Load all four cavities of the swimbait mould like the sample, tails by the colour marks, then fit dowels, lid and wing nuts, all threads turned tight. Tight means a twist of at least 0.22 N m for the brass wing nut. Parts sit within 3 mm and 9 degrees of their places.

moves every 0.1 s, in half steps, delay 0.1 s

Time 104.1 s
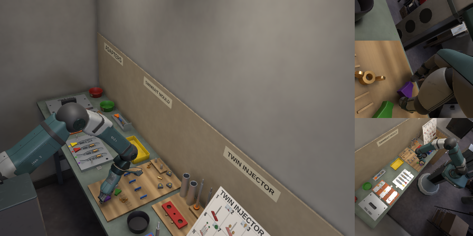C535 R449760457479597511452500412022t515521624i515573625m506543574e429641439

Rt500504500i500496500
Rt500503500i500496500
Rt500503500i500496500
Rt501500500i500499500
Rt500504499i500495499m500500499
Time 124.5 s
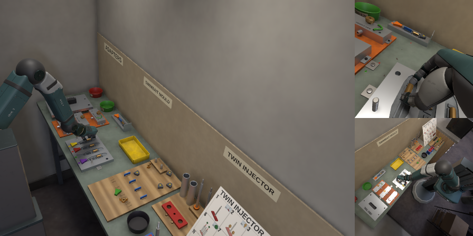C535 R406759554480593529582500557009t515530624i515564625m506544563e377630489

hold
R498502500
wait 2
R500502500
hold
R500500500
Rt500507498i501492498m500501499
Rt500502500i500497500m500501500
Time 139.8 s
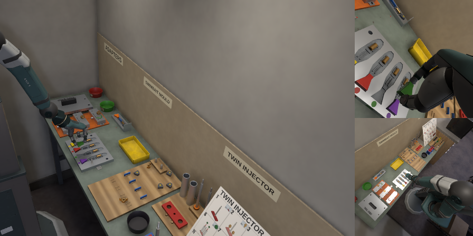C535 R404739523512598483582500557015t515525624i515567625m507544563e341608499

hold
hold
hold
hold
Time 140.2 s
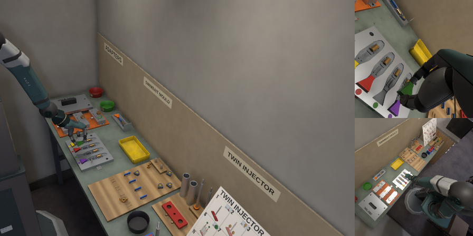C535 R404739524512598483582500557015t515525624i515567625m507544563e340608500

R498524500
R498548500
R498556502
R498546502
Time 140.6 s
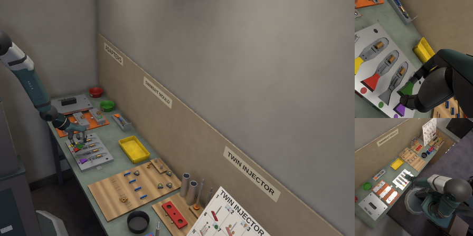C535 R403746524512598483582500557015t515525624i515567625m507544563e345610502

R496526501
R498510500
hold
hold
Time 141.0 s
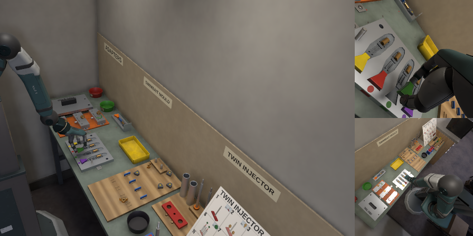C535 R403751524512598484582500557015t515525624i515567625m507544563e351614505

R498516498498498498500
R497534495498496498500
R499538496
R500530498
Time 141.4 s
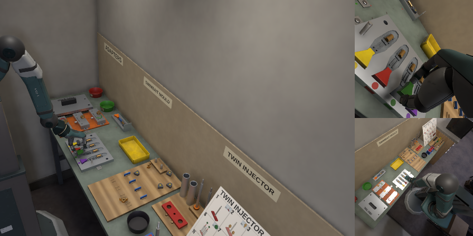C535 R403755523513598482581500558015t515525624i515567625m507544563e354617506

R498516498
hold
R500500500
Rt500510498m500501500
hold
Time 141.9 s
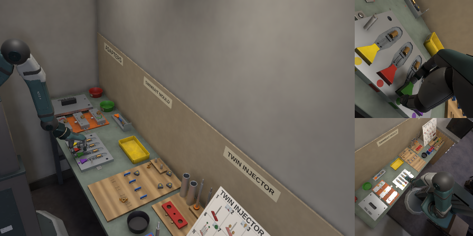C535 R402758523513598483581500558015t515525624i515567625m507545563e358620507

hold
R502500500
R502502500
R500506500
R500506500
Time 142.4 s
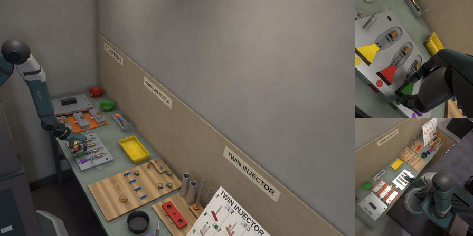C535 R403759523513598482581500558015t515526624i515567625m507545563e358620507

R500506500
R500504500
hold
hold
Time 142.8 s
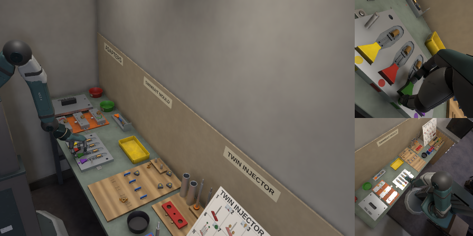C535 R403760523513598483581500558015t515526624i515567625m507545563e359621507

Rt500505499i500496499
Rt501500500i501500500
Rt500498500i500502500
Rt500496500i500504500
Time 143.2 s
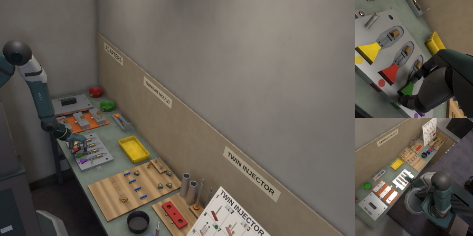C535 R403760523513598483581500558018t515524624i515568625m507545563e359621507

Rt500496500
hold
hold
hold
R500488500
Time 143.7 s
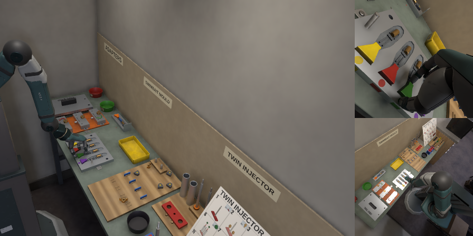C535 R403760523513598482581500558022t514521624i515572625m507545563e359621507

R500468500t500499500
R500452500i500501500m500499504
R498448500m500500506
R500458500m500500506
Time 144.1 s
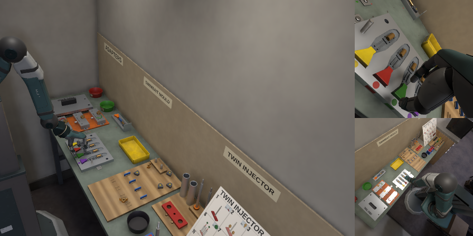C535 R403753524513598483581500558023t514520624i515572625m507545565e351615505

Rt501500500m500500506
Rm499499505
R500500500
hold
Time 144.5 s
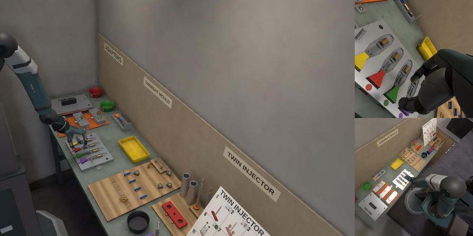C535 R403749524513598483581500558023t515520624i515573625m506544573e349613504

Ri500502500
Rt500493502i500510502
Rt500481502i500521501
Rt500473499i500527498m500500501
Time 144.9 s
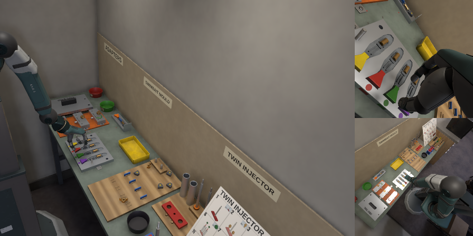C535 R403749524513598483581500558027t515519625i515577626m506544573e349613504

Rt500476497i500521497
hold
hold
hold
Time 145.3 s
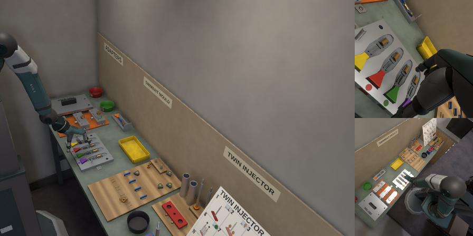C535 R403749524513598483581500558069t515490624i515604624m506544574e349613504

hold
R500490500
R501482504t500505501i500493501
R496480528502496502500t500511501i500487501
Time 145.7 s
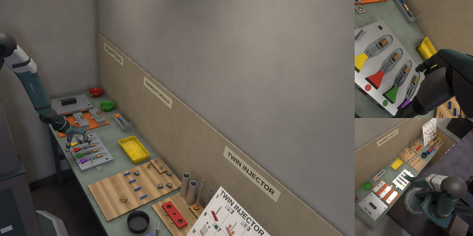C535 R403747524513598483581500558068t515489624i515601625m506544574e347612503

R489486555505494503500t500514500
R484494589509490504500t500512497i500494498
R479502613513490505500t500511491i500493488
R475506624514490507500t501513483i501489482
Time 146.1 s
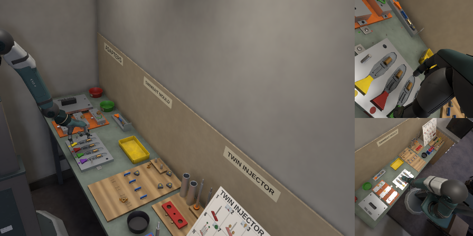C535 R400745540511599489578498563043t515507621i515586623m506544574e344612509

R476508626514490507500i501490485
R474508628514492507500t500511491i501490493
R474508628514494509500t499501499i500500501
R472508629512494510500t500505498i501496498m500500498
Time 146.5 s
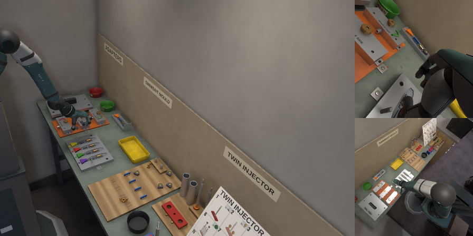C535 R396747563506600498574497567025t516519607i516574608m506544574e345615517

R474506628512496510500t501504499i501496499m501500500
R474506628513498512500t501504499i501496499
R472508629513498512500t500499500i500499500m500500501
R474508626513500512500t500501500i500497499m500500499
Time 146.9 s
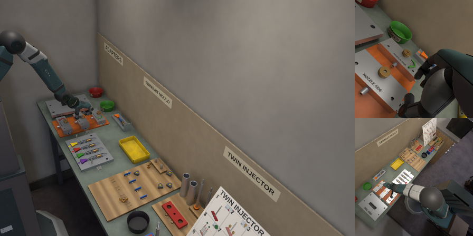C535 R391748590498600506572497569020t517522606i517571608m507544574e344620529

R474508626513500512500t500498500i500499500m499500500
R474508626511502512500t500501499i500497499m500500499
R474508626511502512500t500501500i500501500m500500501
R475506622511504512500
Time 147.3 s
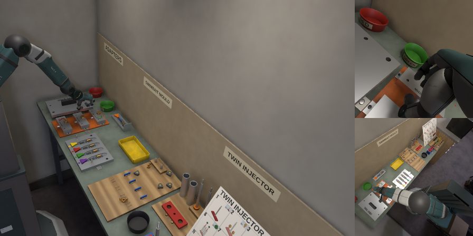C535 R386750616490598514573498568019t517522606i517569607m506544573e343628540

R478506615510504510500
R483506594508504509500
R486504568506504507500
R491502537
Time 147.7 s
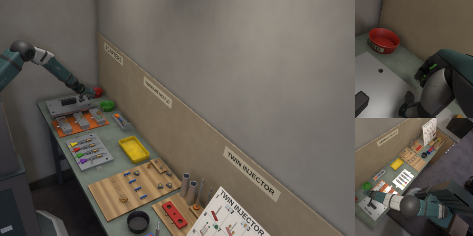C535 R382751638483597520575500566019t517523606i517570607m506544574e342638550

hold
hold
hold
hold
R500498500500500500500 B497500500
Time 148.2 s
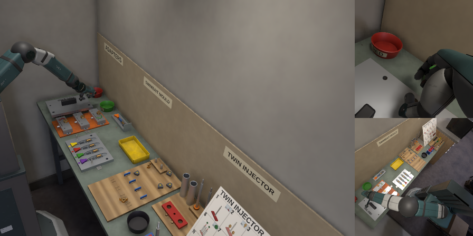C535 R382751641482596521575500566019t517523606i517570607m506544574e341641552

B491500500
B483500500
B477500500
B470500500
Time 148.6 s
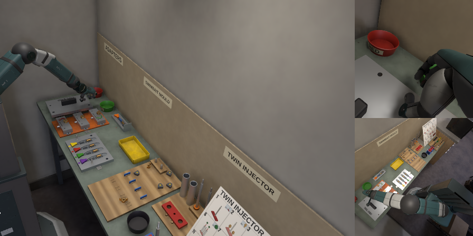C535 R385751636482596521575500566019t517523606i517570607m506544574e345641547

B464500501
B458500501
B453500501
R500500500 B448500501
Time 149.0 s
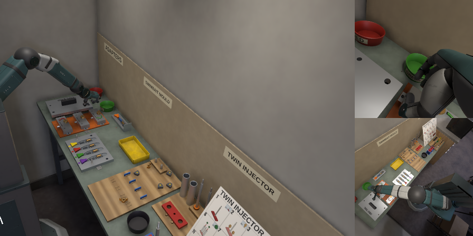C535 R393751624482596521575500566019t517523606i517570607m506544574e351641538

B443500501
B438500501
B434500501
B431500501
